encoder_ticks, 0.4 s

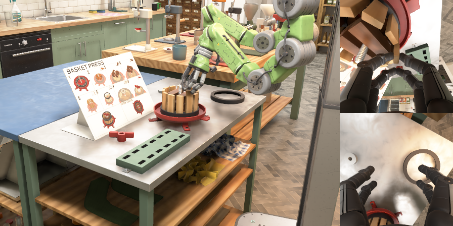R joints 14 -19 80 56 112 144 -87, 479 -342 193, 5 -18 -98, -98 -21 -1, 89, tips 19 -52 147, 18 53 147, -18 53 147, -18 -52 147. L joints -34 -8 38 93 84 154 91, 464 79 164, 32 35 -88, -73 68 1, 6, tips 18 11 146, 18 -11 146, -18 -4 146, -18 6 146. Torso joints 780. Base. Camera 87 1549 630, 28 -89 -36, -95 -30 2
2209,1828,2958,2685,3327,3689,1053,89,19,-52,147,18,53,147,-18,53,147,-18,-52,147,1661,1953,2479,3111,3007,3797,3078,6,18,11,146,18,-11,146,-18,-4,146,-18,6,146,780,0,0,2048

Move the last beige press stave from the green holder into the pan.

2209,1828,2958,2685,3327,3689,1053,89,19,-53,147,18,53,147,-18,53,147,-18,-53,147,1661,1971,2413,3134,3061,3741,3139,0,18,-5,138,18,12,134,-18,19,132,-18,-17,133,780,0,0,2048
